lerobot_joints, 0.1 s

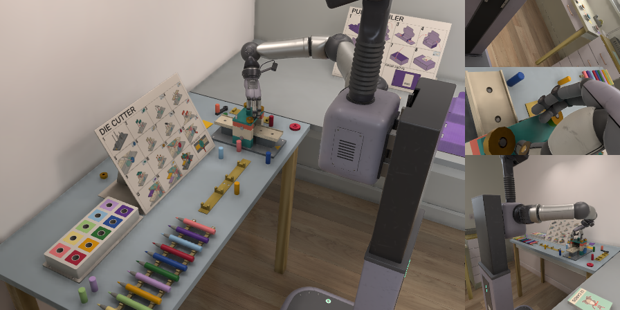R joints 97 62 74 84 -49 -88 -103, 446 -245 126, 0 0 -100, -50 87 0, 32, tips 13 17 104, 20 62 105, 6 62 105, -8 34 55. Torso joints 764. Base. Camera -170 1081 1007, 38 -71 -59, -88 -47 0
{"j1.pos": 97.4, "j2.pos": 62.4, "j3.pos": 73.5, "j4.pos": 83.5, "j5.pos": -49.1, "j6.pos": -88.3, "j7.pos": -103.4, "grip.pos": 39, "thumb_x.pos": 13.0, "thumb_y.pos": 17.3, "thumb_z.pos": 104.4, "index_x.pos": 20.1, "index_y.pos": 61.7, "index_z.pos": 105.2, "middle_x.pos": 5.8, "middle_y.pos": 61.6, "middle_z.pos": 104.8, "ring_x.pos": -8.2, "ring_y.pos": 33.5, "ring_z.pos": 55.1, "t1.pos": 764.3, "forward.pos": 0.0, "left.pos": 0.0, "turn_left.pos": 0.0}

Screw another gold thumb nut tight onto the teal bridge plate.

{"j1.pos": 97.3, "j2.pos": 62.1, "j3.pos": 73.5, "j4.pos": 83.0, "j5.pos": -49.1, "j6.pos": -88.3, "j7.pos": -103.8, "grip.pos": 39, "thumb_x.pos": 13.5, "thumb_y.pos": 18.0, "thumb_z.pos": 104.1, "index_x.pos": 20.1, "index_y.pos": 61.7, "index_z.pos": 105.2, "middle_x.pos": 5.7, "middle_y.pos": 61.6, "middle_z.pos": 104.8, "ring_x.pos": -8.2, "ring_y.pos": 33.5, "ring_z.pos": 55.2, "t1.pos": 764.3, "forward.pos": 0.1, "left.pos": -0.1, "turn_left.pos": 0.0}
